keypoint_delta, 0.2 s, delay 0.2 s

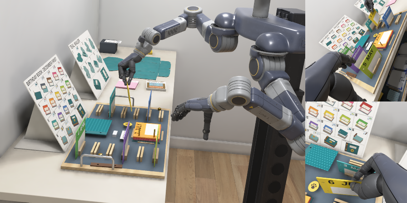R -70 597 1894, 10 88 -46, -98 17 11, 0, tips 14 40 123, 17 51 126, 6 44 69, -10 40 61, -21 40 55. L 171 557 1343, -18 97 18, 70 26 -67, 96, tips 15 12 123, 21 -106 124, 4 -106 125, -13 -107 122, -28 -104 102. Base. Camera 763, 2 34 94, 100 -7 0

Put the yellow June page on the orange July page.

R481478456554480501558491503t504523489i505474486m500500496r500501496l500500497 L500500500499500499499500499 B500500500
